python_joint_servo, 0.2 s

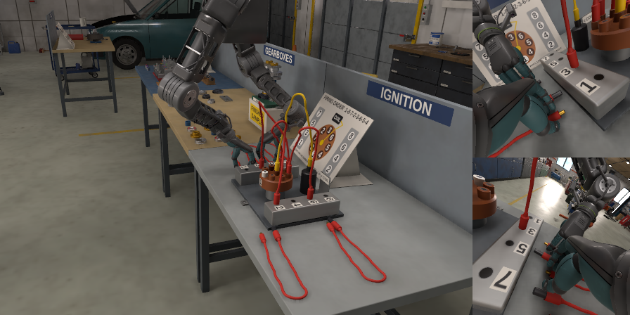R joints -21 15 -107 78 -62 -82 121, -139 28 850, -1 11 -99, 99 11 0, 28, tips 15 25 125, 21 68 125, 4 68 125, -12 69 122. L joints 33 13 -125 91 -115 56 102, -28 55 819, -1 14 -99, 100 10 1, 25, tips 15 -27 124, 21 -67 125, 4 -67 126, -12 -67 121. Torso joints 603. Base. Camera 101 1534 1500, -6 -92 -39, -100 6 2
right.servo_j([-0.358, 0.267, -1.869, 1.366, -1.088, -1.436, 2.110])
right.gripper.move(0.028)
right.move_thumb(0.015, 0.025, 0.125)
right.move_index(0.021, 0.068, 0.125)
right.move_middle(0.004, 0.068, 0.125)
right.move_ring(-0.012, 0.069, 0.122)
left.servo_j([0.575, 0.226, -2.187, 1.585, -2.007, 0.980, 1.782])
left.gripper.move(0.025)
left.move_thumb(0.015, -0.027, 0.124)
left.move_index(0.021, -0.067, 0.125)
left.move_middle(0.004, -0.067, 0.126)
left.move_ring(-0.012, -0.067, 0.121)
torso.move(0.603)
base.move(0.000, 0.000, 0.000)

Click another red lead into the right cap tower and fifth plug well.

right.move_index(0.022, 0.068, 0.125)
left.servo_j([0.568, 0.222, -2.187, 1.565, -2.003, 0.973, 1.769])
left.gripper.move(0.024)
left.move_index(0.021, -0.066, 0.126)
